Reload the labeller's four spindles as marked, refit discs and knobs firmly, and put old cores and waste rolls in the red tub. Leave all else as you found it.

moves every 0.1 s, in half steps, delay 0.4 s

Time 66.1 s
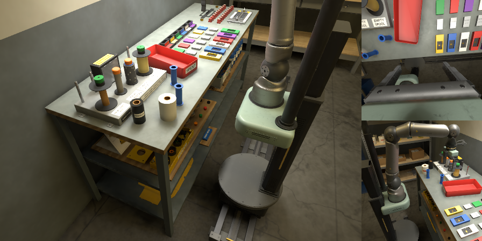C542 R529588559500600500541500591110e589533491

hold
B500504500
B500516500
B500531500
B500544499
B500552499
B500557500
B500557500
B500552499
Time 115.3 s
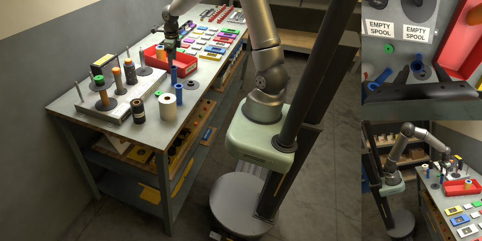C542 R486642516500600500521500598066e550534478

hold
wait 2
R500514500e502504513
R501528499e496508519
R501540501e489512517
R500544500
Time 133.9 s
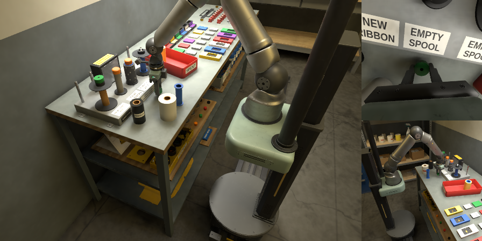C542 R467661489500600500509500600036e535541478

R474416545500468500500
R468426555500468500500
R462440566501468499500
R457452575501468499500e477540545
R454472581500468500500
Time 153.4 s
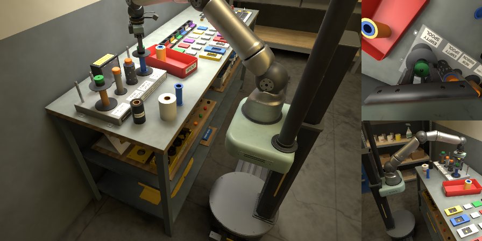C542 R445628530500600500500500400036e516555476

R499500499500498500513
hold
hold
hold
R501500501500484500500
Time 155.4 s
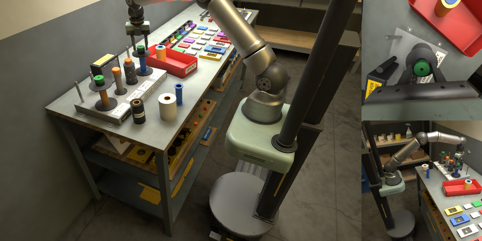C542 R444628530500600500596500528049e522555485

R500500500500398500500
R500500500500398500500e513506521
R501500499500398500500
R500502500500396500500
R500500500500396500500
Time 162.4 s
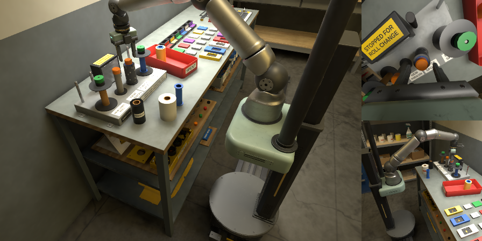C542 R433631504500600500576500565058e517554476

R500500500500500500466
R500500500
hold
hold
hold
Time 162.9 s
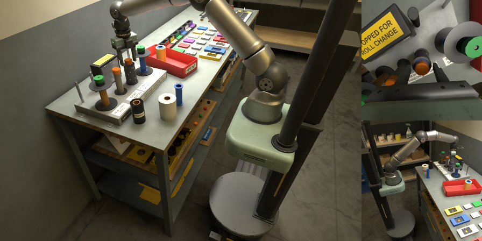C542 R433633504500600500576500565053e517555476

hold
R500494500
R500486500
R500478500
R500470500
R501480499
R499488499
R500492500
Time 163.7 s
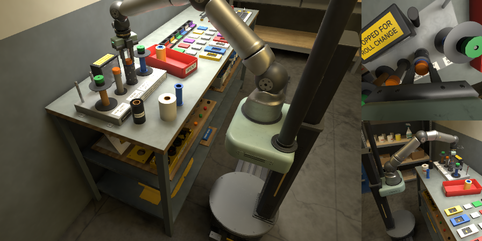C542 R432631504500600500576500565034e517554476

R500498500
hold
hold
R504486498
R510472495
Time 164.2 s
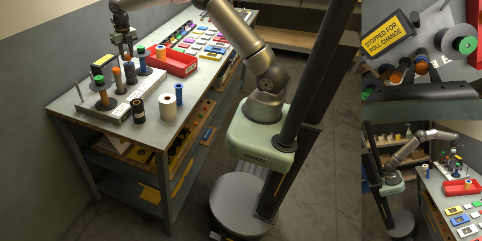C542 R432627503500600500576500565034e517553476

R534466485
R557472474
R575492467
R582518462
R581542464
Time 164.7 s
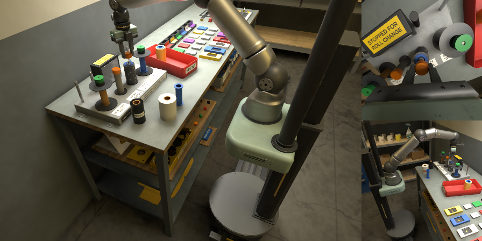C542 R436623502500600500576500566034e521549474

R574558468e544470489
R560574474
R547584479
R536592482
R528596488
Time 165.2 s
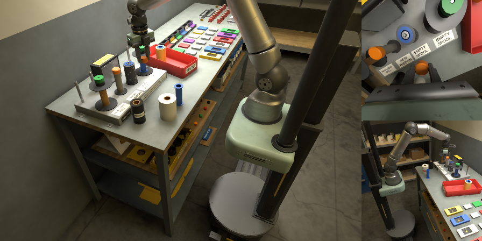C542 R457629492500600500576500566034e537535468

R520598491
R511594494
R506580497
R503564500
R501542499
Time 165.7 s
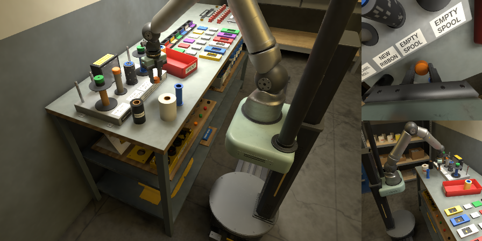C542 R467655488500600500576500565034e533538471

R500524500
R499510501
hold
hold
R500502500500500500518
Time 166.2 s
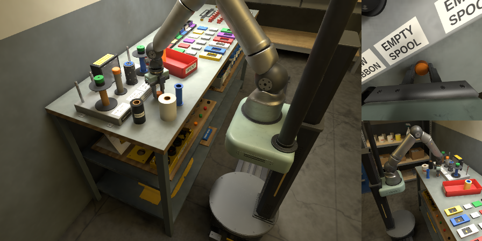C542 R467670487500600500576500565034e526544474

hold
hold
hold
R500496500
R500482500
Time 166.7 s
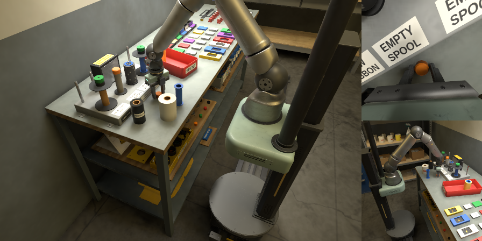C542 R467671488500600500576500565052e526545474

R500462500
R499434501
R493410504500500500521e543466486
R483398506e541470486
R474398514
R461402518
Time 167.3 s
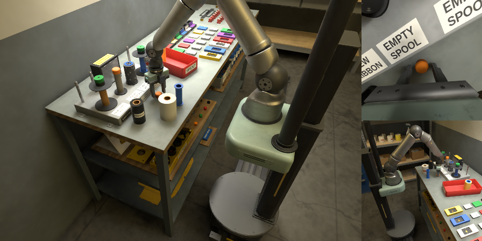C542 R467665488500600500576500566052e530541472

R448410523
R434422529
R423436535
R413460539
R411484539
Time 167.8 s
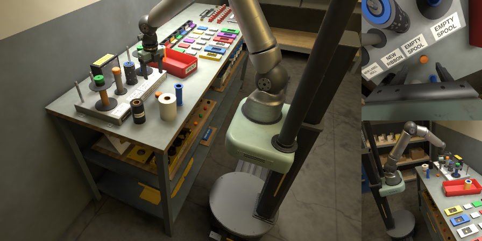C542 R460637491500600500576500565073e536536469

R423518535
R444546527
R469564515
R489568503
R499552499
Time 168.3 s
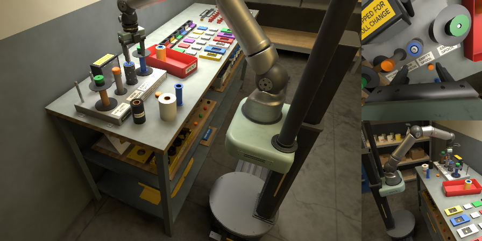C542 R438625501500600500576500565073e521550475

R500534500
hold
R501504501
R500500500
R500500500500500500476
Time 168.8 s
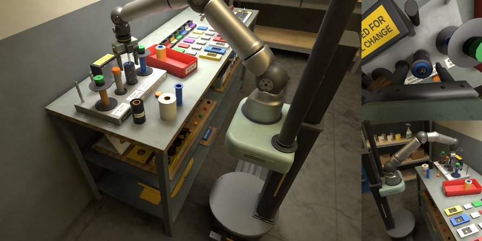C542 R432640503500600500576500565073e515557477

hold
hold
hold
hold
R500500500500500500495
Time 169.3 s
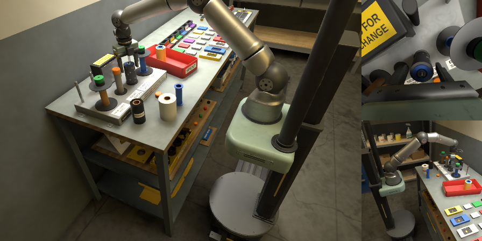C542 R433641504500600500576500565053e515557477

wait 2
R500484500
R500462500
R500432500e513484498
R500408500e515480495
R500396500e512482490
R503394500e510486490
R510402507
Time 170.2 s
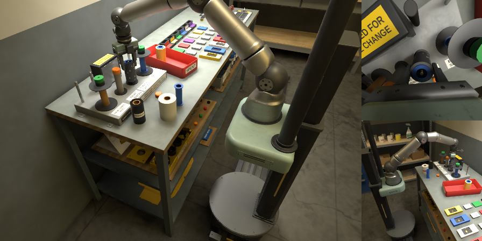C542 R433636503500600500576500565054e517555477

R525412518
R548436534
R569462549
R582486556
R585502558
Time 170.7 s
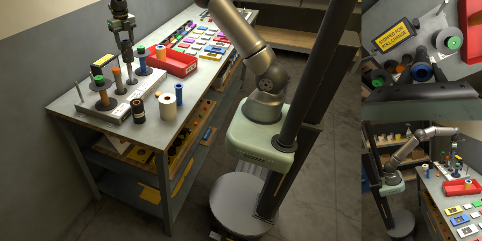C542 R434608505500600500576500565054e520550475

R587518560
R585528558
R584534557
R581540554
R578546554
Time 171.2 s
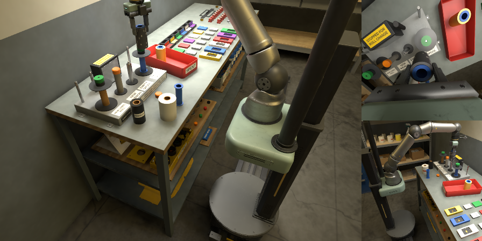C542 R454602519500600500576500566054e536540477

R577552553
R574556550
R569562546
R564570543e525508529
R558578541
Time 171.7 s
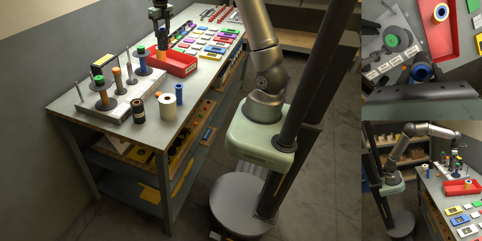C542 R477614534500600500576500566054e548536480

R548586534
R535590524
R519582512
R507568504
R501546499
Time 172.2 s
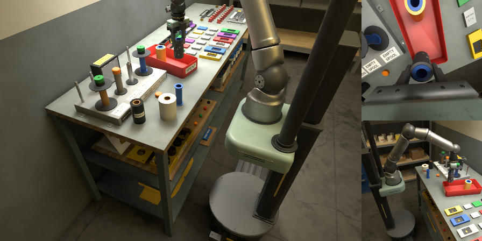C542 R496636547500600500576500565054e553539488

R500526497
R500508500
hold
R500500500
hold
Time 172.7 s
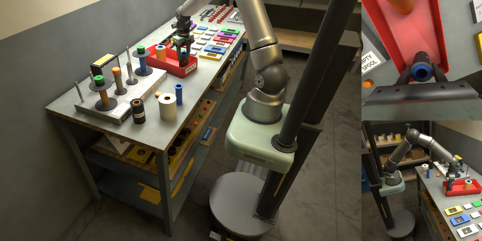C542 R499652548500600500576500565054e550544494

R499500499500500500518
hold
hold
hold
R500498500
R500486500
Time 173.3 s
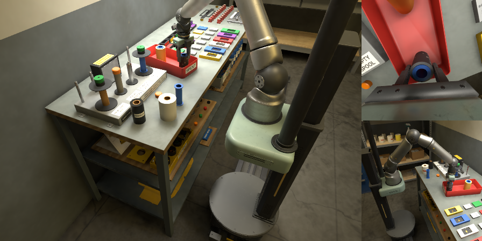C542 R499653548500600500576500565072e550544494

R500468500
R500440497
R500422489500500500494
R498424465
R497438439
R495458418
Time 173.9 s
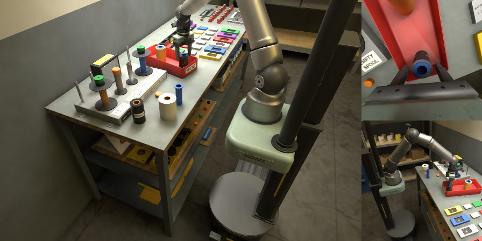C542 R498645548500600500576500565072e552541491

R493478405
R493494400
R493502397
R494510398
R493516400
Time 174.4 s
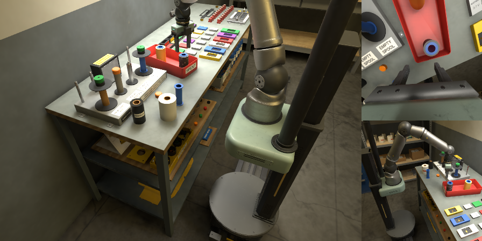C542 R497631530500600500576500565066e556531476

R491520401
R493522400
R494526401
R493528403
R493526411
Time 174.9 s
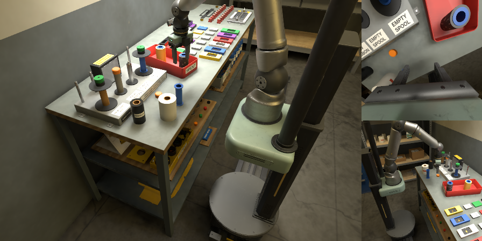C542 R495634502500600500576500565066e559525462

R495524424
R496518446
R498512468
R500506486
hold
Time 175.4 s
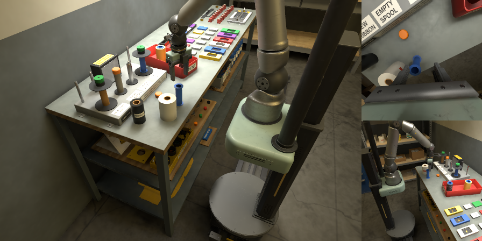C542 R493642476500600500576500565066e558523454

hold
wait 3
R499512499e496504513
R499526499e486506520
R500538500
R500544500
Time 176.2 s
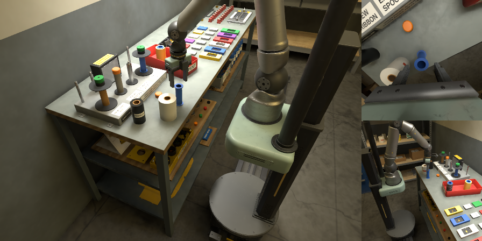C542 R493643473500600500576500565066e557523453

R500538500
R500524500
R500510500
hold
hold
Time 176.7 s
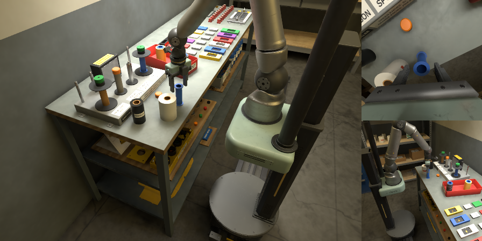C542 R493652473500600500576500565066e552526459

R500500500500500500471
hold
hold
hold
hold
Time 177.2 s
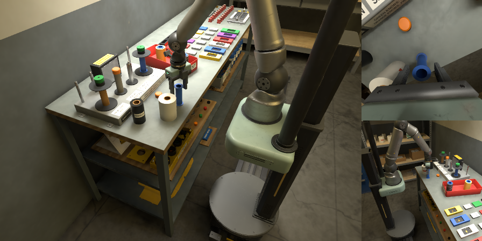C542 R493654473500600500576500565063e551527460

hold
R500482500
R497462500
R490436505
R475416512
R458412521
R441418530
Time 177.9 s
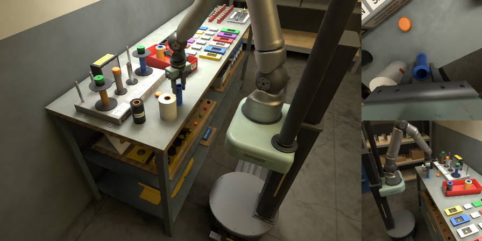C542 R493651473500600500576500566041e553525458

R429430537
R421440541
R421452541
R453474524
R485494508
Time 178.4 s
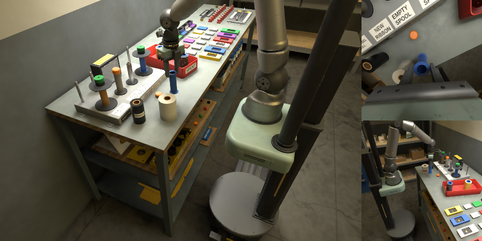C542 R482629478500600500576500565037e555524456

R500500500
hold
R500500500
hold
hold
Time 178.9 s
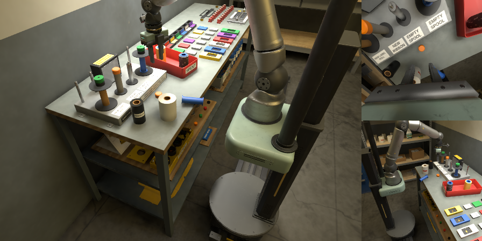C542 R469621485500600500576500565037e549527461

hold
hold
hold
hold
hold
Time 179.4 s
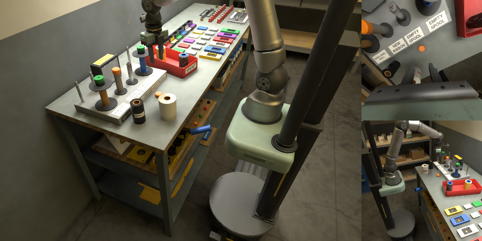C542 R469621485500600500576500565037e549527461

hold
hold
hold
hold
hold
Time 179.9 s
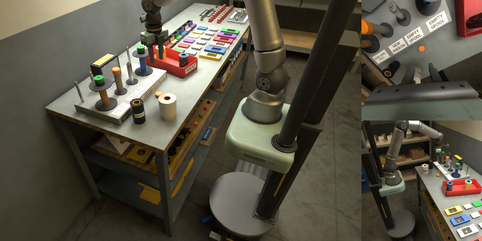C542 R469621485500600500576500565037e549527461

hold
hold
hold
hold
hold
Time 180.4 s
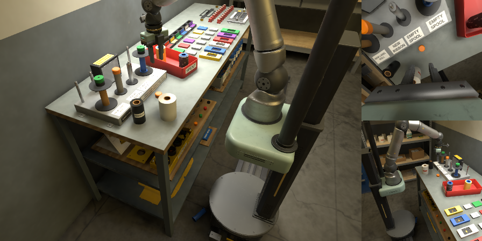C542 R469621485500600500576500565037e549527461

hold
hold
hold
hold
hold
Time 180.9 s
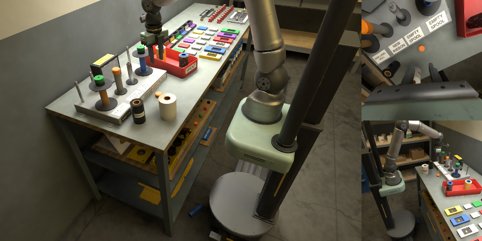C542 R469621485500600500576500565037e549527461

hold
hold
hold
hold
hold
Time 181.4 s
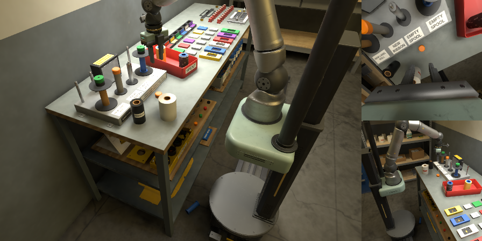C542 R469621485500600500576500565037e549527461

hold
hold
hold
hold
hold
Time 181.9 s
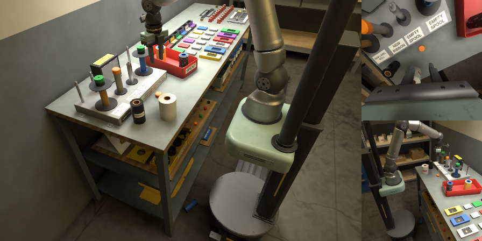C542 R469621485500600500576500565037e549527461

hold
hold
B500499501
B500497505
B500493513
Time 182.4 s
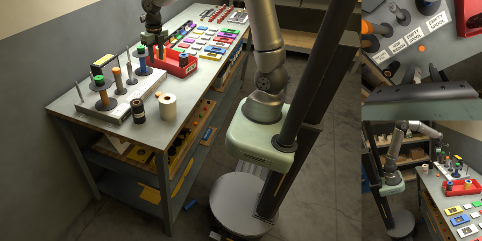C542 R469621485500600500576500565037e549527461

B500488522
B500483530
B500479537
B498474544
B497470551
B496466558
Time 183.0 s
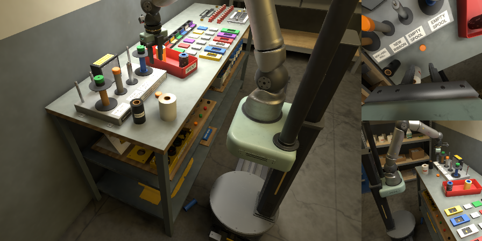C542 R468621482500600500572500569037e550527463

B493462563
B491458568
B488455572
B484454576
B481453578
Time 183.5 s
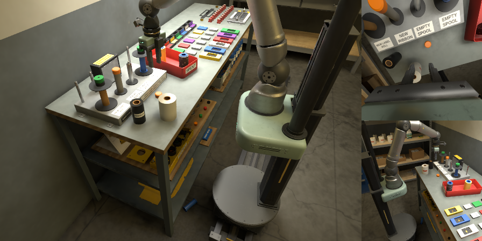C542 R468621473500600500558500582037e553527470

B478453580
B475453581
B472455581
B469458581
B468461579
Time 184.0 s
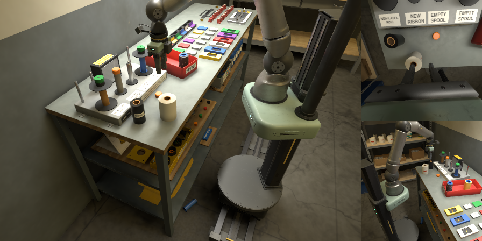C542 R479621460500600500532500595037e561527481

B467464576
B466468573
B467473570
B469477565
B471480559
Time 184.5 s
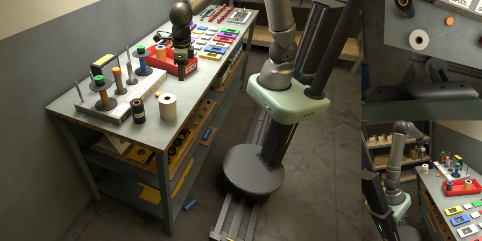C542 R502621447500600500502500600037e575527492

B474484553
B477488547
B481490540
B484493532
B488496524
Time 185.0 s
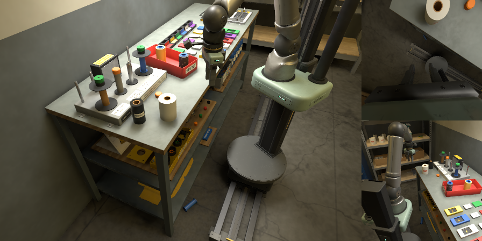C542 R529621440500600500477500597037e588527500

B492496516
B496498508
hold
hold
hold
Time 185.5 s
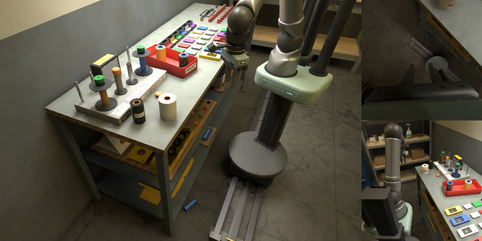C542 R545621437500600500464500593037e594527504

hold
hold
hold
hold
R500504500
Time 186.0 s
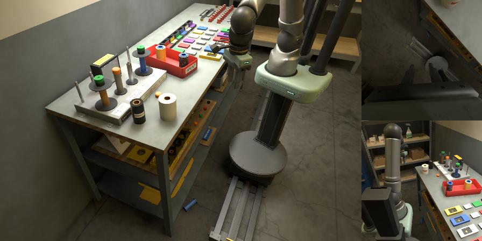C542 R545621436500600500464500593037e595527504

R500510500e500510500
R500516500e500518500
R500522500e501524501
R500528500e500530500
R500536500e500536500
R500540500e500540500
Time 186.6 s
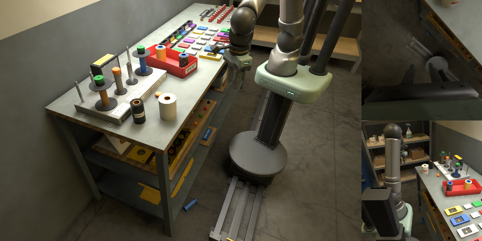C542 R545623437500600500463500593037e595529504

R500546500e499542499
R500550500e497542497
R500548500e499542499
R500544500e500542500
R500540500e500542500
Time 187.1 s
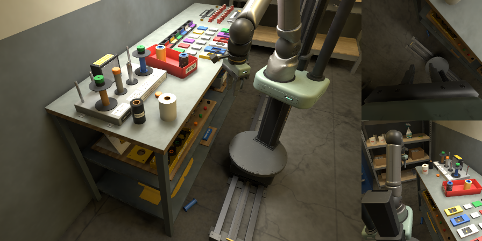C542 R545632437500600500463500593037e594539504

R500542500e500540500
R500538500e500540500
R500538500e500540500
R500538500e501540501
R500540500e500540500
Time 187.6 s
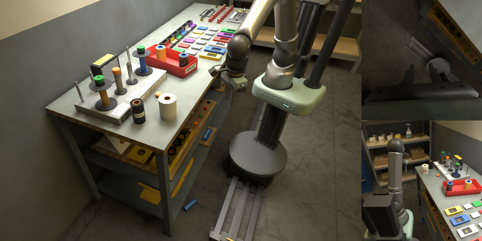C542 R545645437500600500463500593037e594551503

R500540500e500540500
R500542500e500540500
R500540500e500540500
R500538500e500540500
R500538500e501540501
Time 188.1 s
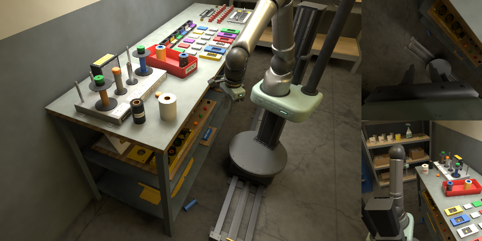C542 R545656437500600500463500593037e594562503

R500542500e500542500
R500542500e500542500
R500544500e500542500
R501542499e500542500
R501540499e501540501
